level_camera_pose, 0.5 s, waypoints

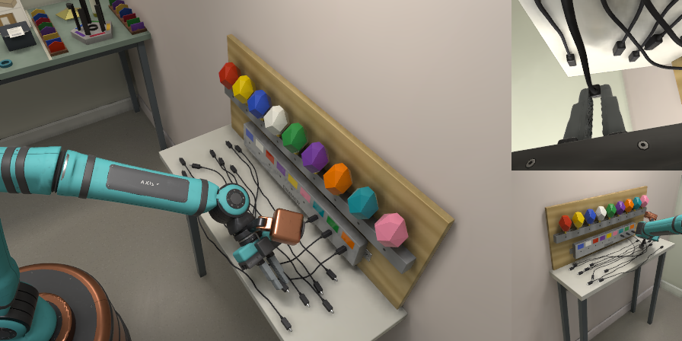R 62 863 457, 56 55 -62, 72 4 69, 11. Camera 1761, 0 72 69, 100 0 0
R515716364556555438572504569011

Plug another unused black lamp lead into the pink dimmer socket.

R521699373579555474519517597000
